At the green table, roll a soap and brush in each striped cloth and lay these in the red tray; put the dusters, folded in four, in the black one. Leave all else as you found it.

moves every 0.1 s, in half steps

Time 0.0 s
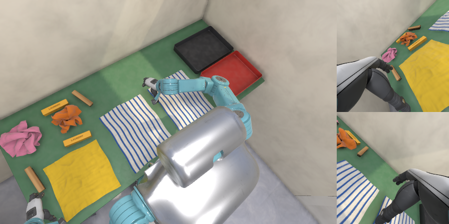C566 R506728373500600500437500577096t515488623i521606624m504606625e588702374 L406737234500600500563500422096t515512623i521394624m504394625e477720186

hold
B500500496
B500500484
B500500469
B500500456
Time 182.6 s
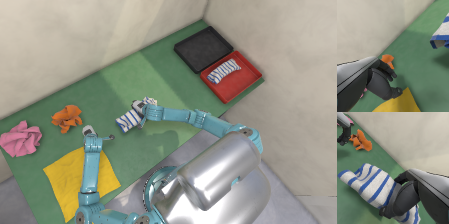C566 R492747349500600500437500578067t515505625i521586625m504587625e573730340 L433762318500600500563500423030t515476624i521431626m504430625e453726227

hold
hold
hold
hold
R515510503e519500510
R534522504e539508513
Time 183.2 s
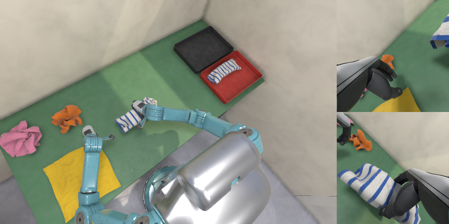C566 R493748349500600500437500577067t515505625i521586625m504587625e574730340 L433762318500600500563500423030t515476624i521431626m504430625e453726227

R549534507e557518508
R557542505e567522502
R561544508e573522501
R561546508e572518500
R557544508
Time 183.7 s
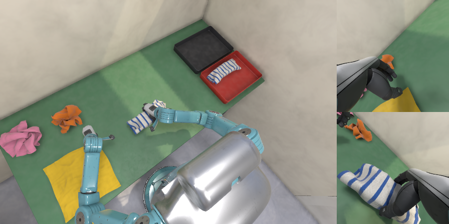C566 R508759351500600500437500577067t515505625i521586625m504587625e592735341 L433762318500600500563500423030t515476624i521431626m504430625e453726227

R547542511
R529542516
R512540518
R502538520
R495536521
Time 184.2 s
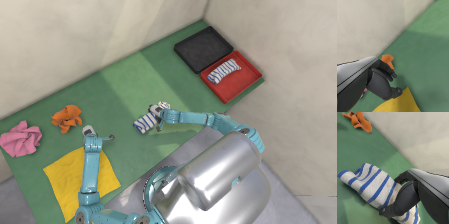C566 R515769355500600500437500578067t515505625i521586625m504587625e602737340 L433762318500600500563500423030t515476624i521431626m504430625e453725227

R494532522
R491528521
R489524522
R488520520
R486516521
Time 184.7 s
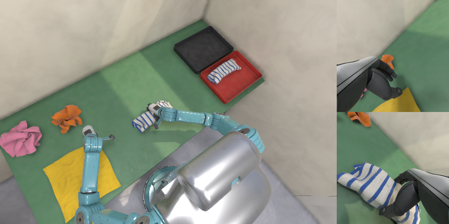C566 R512777361500600500437500578067t515505625i521586625m504587625e601737340 L433762318500600500563500423030t515476624i521431626m504430625e453725227

R486512524
R483506527
R480502527
R480500527
R480498527
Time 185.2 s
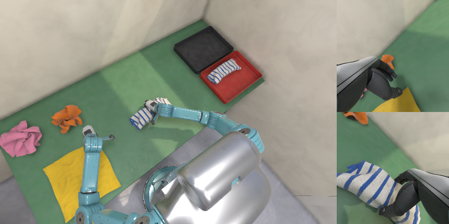C566 R507780368500600500437500577067t515505625i521586625m504587625e596736341 L433762318500600500563500423030t515476624i521431626m504430625e453725227

R482498526
R480498527
R480498527
R480498527e478486514
R480498527
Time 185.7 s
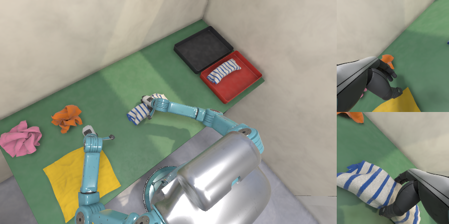C566 R503780375500600500437500578067t515505625i521586625m504587625e590733344 L433762318500600500563500423030t515476624i521431626m504430625e453726227

R481498528
R480498527
R482498526
R483498523
R486498517
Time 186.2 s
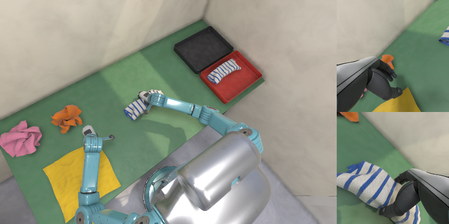C566 R497780382500600500437500578067t515505625i521586625m504587625e584730345 L433762318500600500563500423030t515476624i521431626m504430625e453726227

hold
R498498501
hold
hold
R497484504
R495466507
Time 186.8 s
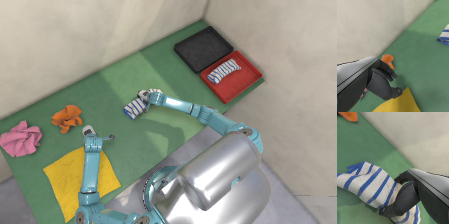C566 R496779384500600500437500578067t515505625i521586625m504587625e582729346 L433762318500600500563500423030t515476624i521431626m504430625e453726227

R493452508500498500500 L501500502502506499500
R493448504500494500500 L499500503502512499500
R496448497500492500500 L500500504500520500500
R499448494500490500500 L499500507500528500500
R501452490500488500500 L500498509500532500500
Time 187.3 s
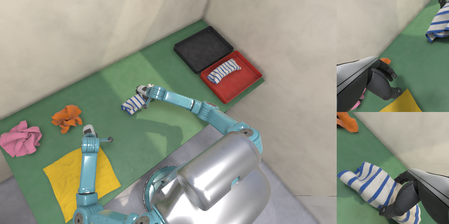C566 R495767384500600500433500575067t515505625i521586625m504587625e582725349 L434762319500600500554500416030t515476624i521431626m504430625e452724226

R501452488500486500500 L500498509500532500500
R501454488500486500500 L502500508500532500500
R502458487500484500500 L500500509503532501500
R505468484500480500500 L503500510504528500500
R506476481500474500500 L505502509504526500500
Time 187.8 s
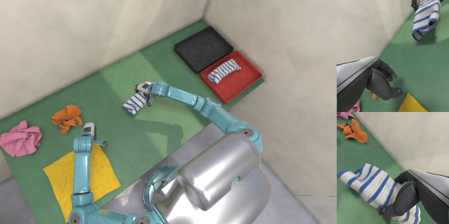C566 R495755380500600500422500563067t515505625i521586625m504587625e585723353 L434762322500600501525501403030t515476624i521431626m504430625e450721226

R507484480500470500500 L507504508504524500500
R507488480500468500500e519488515 L505504509507522501500
R507492480500468500500 L507504508509522500500
R506490478500468500500 L507504508508522498500
R508492477500468500500 L505504509506522499500
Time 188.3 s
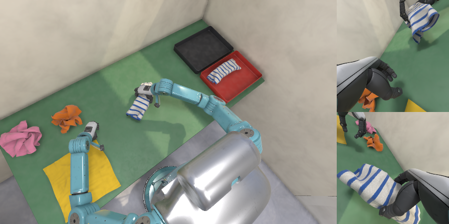C566 R497752375500600500408500538067t515505625i521586625m504587625e590720356 L435763324501600507503507400030t515476624i521431626m504430625e449721227

R508490477500466500500 L505502509507522501500
R509492479499466498500 L507502508507520501500
R509492479500468500500 L507504508507520501500
R509492479500468500500 L507504508509522500500
R507492480500468500500 L505504509508522498500
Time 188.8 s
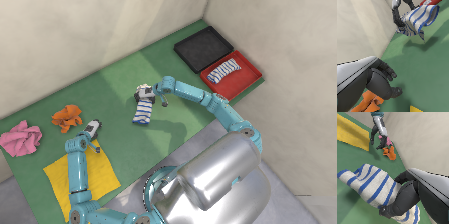C566 R499750369500600500400500508067t515505625i521586625m504587625e593719357 L437764327503599514483514402030t515476624i521431626m504430625e449721229

R507492483500474500500 L504502507506518499500
R504494486500480500500 L503502505504514500500
R502496492499488498500 L504500503
hold
R500498500498500501500 L500500500
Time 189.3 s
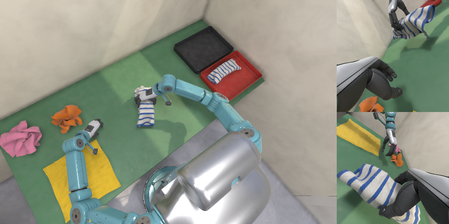C566 R500749366501600500400501492067t515505625i520586625m504587625e593717358 L438764328505598517473518405030t515476624i521431626m504430625e450721231

hold
hold
hold
hold
hold
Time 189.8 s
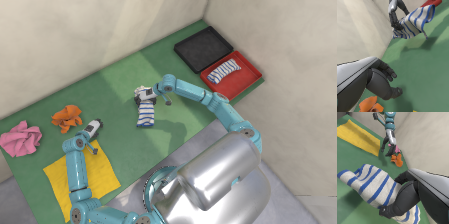C566 R500749366500600500400500493067t515505625i520586625m504587625e593718358 L438764328505598517473518405030t515476624i521431626m504430625e450721231

hold
hold
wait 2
R520498503502508499500 L501498497498494501500
R541498505502516499500 L501498493496484500500
R562498510500524500500 L501498488496476500500
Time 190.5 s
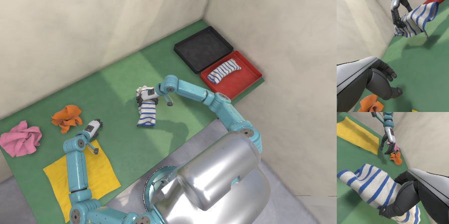C566 R505749367500600500400500499067t515505625i520586625m504587625e597718358 L438764327504599516479516404030t515476624i521431626m504430625e450721229

R576500514500528500500 L501496488496472500500
R583500514500530500500 L501496488493470499500
R583498514500532500500 L499494489493468499500
R580498514500532500500 L501496488493468499500
R580498514500532500500 L501496488494468501500
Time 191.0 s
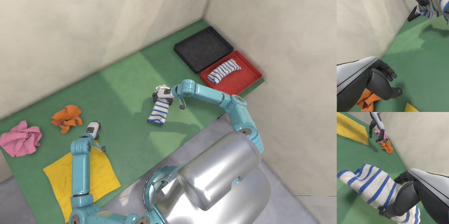C566 R526749371500600500404500527067t515505625i520586625m504588625e619718356 L438763324501599510506510401030t515476624i521431626m504430625e450722225

R582498513500530500500 L499494489494468501500
R583498514500530500500 L498496488493468499500
R583500514499530498500 L501496488495470498500
R584500512499528498500 L501496488496474500500
R583498507500522500500 L501498490497478499500
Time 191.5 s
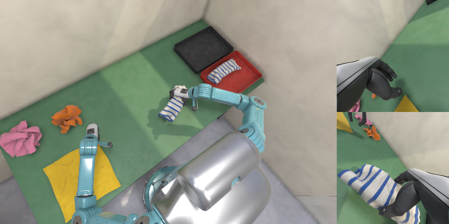C566 R548749374500600500415500552067t515505625i520586625m504588625e641710352 L437762321498600505534505406030t515476624i521431626m504430625e452724224

R585498506500520500500 L501500490497480499500
R587500505500520500500 L501500490497480499500
R587500505502518499500 L501500490497480499500
R584498505501518497500e522312502 L503500489496482497500
R582498504499518498500e495326498 L503500489496482497500
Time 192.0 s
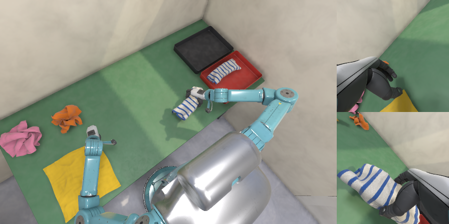C566 R571750376500600501425499566066t515505625i520586625m504587625e657675349 L438762318499600502550503414030t515476624i521431626m504430625e454726224

R584496505499518498500 L501502490497482499500e501502502
R584498505499518498500 L501500490497482499500
R573498504500516500500 L501498490497484499500
R556498502500514500500 L503500494497488499500
R530498502 L501500497500494500500
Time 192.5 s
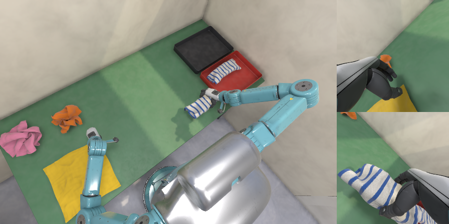C566 R591749377500600500436500577066t515505625i520586625m504587625e658652342 L439762315500600500563500422030t515476624i521431626m504430625e454727224

hold
hold
R500498500
hold
hold
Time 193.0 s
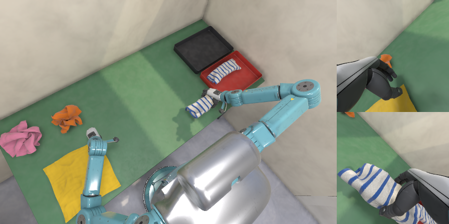C566 R592749377500600500436500577066t515505625i520586625m504587625e658651341 L439762315500600500563500423030t515476624i521431626m504430625e454727224

hold
B500496500
B500488500
L501500502 B500478500
B500467500
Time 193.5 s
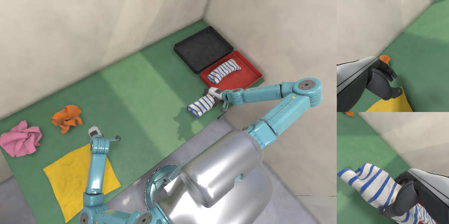C566 R595749380501600500436500577066t515505625i520586625m504587625e662652345 L442762318500600501563500423030t515476624i521431626m504430625e458727227

B500458500
B500450500
B500444500
B500439500
B500436500
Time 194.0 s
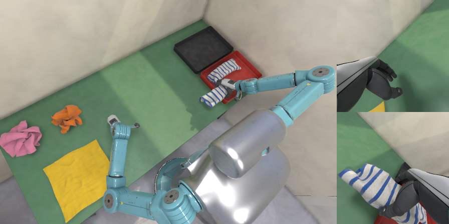C566 R617749398500600500436500577066t515505625i520586625m504587625e684652363 L464762336500600500563500423030t515476624i521431626m504430625e480727245

B500435500
B500435500
B499436500
B499440500
B500446500
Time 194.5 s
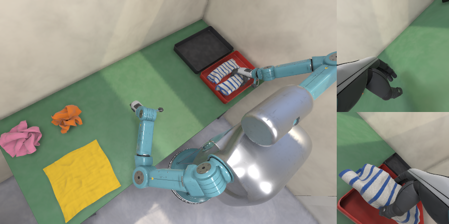C566 R645749420500600500436500577066t515505625i520586625m504587625e712651385 L492762359500600500563500423030t515476624i521431626m504430625e508727268

B500453500
R497498499500500500500 B500460500
B500469500
B500480500
B500490500
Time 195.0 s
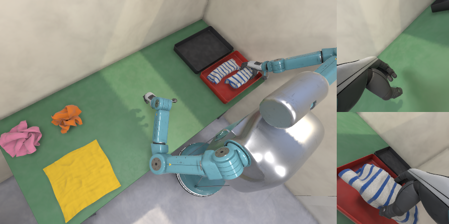C566 R661750433500600500436500577066t515505625i520586625m504587625e727651398 L508762372500600500563500423030t515476624i521431626m504430625e523727280

hold
hold
hold
hold
R502500499
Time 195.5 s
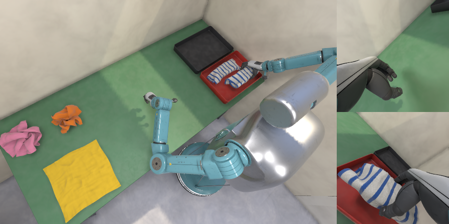C566 R661749433500600500436500577066t515505625i520586625m504587625e727651398 L508762372500600500563500423030t515476624i521431626m504430625e524727281

R504508495
R508518493
R511528492
R514534488
R515536485
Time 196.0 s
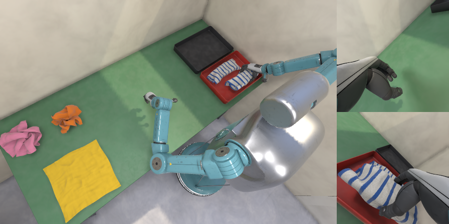C566 R663754432500600500436500577066t515505625i520586625m504587625e729656398 L508762372500600500563500423030t515476624i521431626m504430625e524727281

R514536488
R510534493
R504532498
R497528506
R492526511
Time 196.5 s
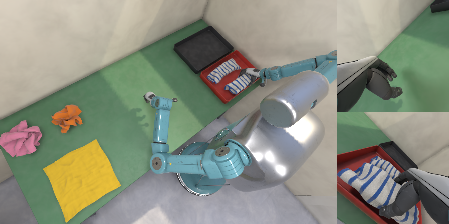C566 R666764430500600500436500577066t515505625i520586625m504587625e730664400 L508762372500600500563500423030t515476624i521431626m504430625e524727281

R491524512
R491522512
R491520512
R490520510
R490520510
